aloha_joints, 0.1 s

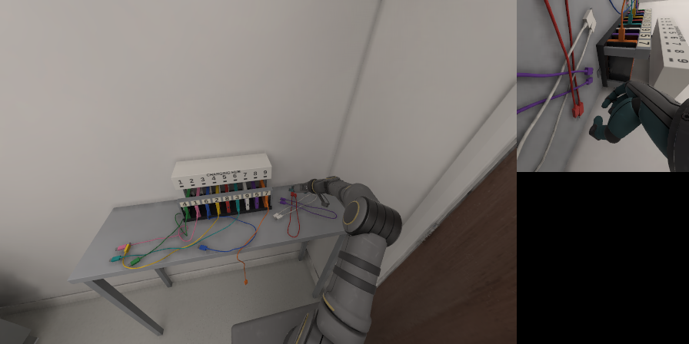R joints 48 45 24 81 52 42 -160, 617 -186 919, 68 -21 -71, 29 96 -1, 10, tips 14 23 91, 15 55 91, 5 36 62. Torso joints 515. Base. Camera 25 140 1503, 79 -17 -59, -21 -98 0
[0.837, 0.791, 0.416, 1.408, 0.911, 0.725, -2.792, 0.12, 0.014, 0.023, 0.091, 0.015, 0.055, 0.091, 0.005, 0.036, 0.062, 0.515, 0.000, 0.000, 0.000]

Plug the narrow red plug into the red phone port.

[0.778, 0.904, 0.361, 1.233, 0.846, 0.749, -2.745, 0.13, 0.014, 0.023, 0.091, 0.015, 0.055, 0.091, 0.005, 0.037, 0.063, 0.515, 0.000, 0.000, 0.000]
